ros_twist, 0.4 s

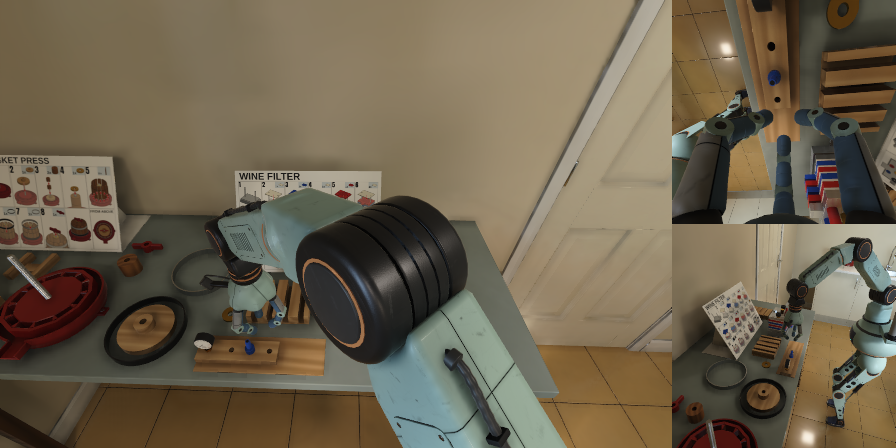R 441 385 970, -2 -3 -100, 82 -57 0, 30, tips 0 -23 146, 20 11 147, -20 11 147. Base. Head 1 40. Camera 56 212 1567, 77 2 -64, 3 -100 0

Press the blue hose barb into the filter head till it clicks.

twist: {linear: {x: -0.035, y: 0.086, z: -0.050}, angular: {x: 0.03, y: -0.02, z: 0.16}}
gripper: {position: 0.030}
thumb: {thumb_x: 0.000, thumb_y: 0.000, thumb_z: 0.000}
index: {index_x: 0.000, index_y: 0.000, index_z: 0.000}
middle: {middle_x: 0.000, middle_y: 0.000, middle_z: 0.000}
cmd_vel: {linear: {x: 0.000, y: 0.000}, angular: {z: 0.000}}
head: {pan: 0.00, tilt: 0.00}
